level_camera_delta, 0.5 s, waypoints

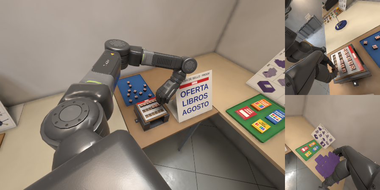R 565 -23 82, 0 100 0, 79 0 61, 96, tips 15 -12 123, 21 106 124, 4 106 125, -13 107 122, -28 104 102. L 103 479 404, 1 100 0, 82 0 58, 4, tips 15 -33 124, 16 -59 125, 6 -45 62, -10 -42 56, -22 -41 51. Base. Head 52 47. Camera 624, 0 73 69, 100 0 0

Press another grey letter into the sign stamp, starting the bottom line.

R500500500500500500500 L509520484500521500496t502486496i502513496m500501501r500500500l501500501 B500500500
